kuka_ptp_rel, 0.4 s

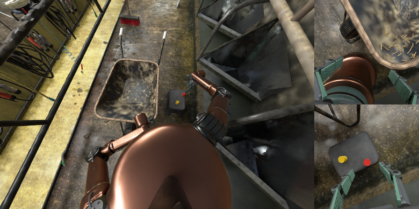R joints 12 60 -14 62 76 -59 -54, 448 -709 419, 14 10 -99, 57 -82 0, 84. L joints 50 19 -74 127 44 -109 105, 350 -48 597, 0 0 -100, 0 -100 0, 138. Torso joints 226. Camera 177 -35 1496, 28 -22 -93, -62 -78 0

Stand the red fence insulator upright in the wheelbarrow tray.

R: PTP_REL {A1 -0.89, A2 0.11, A3 2.32, A4 1.88, A5 -0.50, A6 0.22, A7 0.26}
L: PTP_REL {A1 4.77, A2 -0.32, A3 1.82, A4 5.08, A5 4.75, A6 -4.33, A7 5.49}
SET_torso({t1 -35.9})
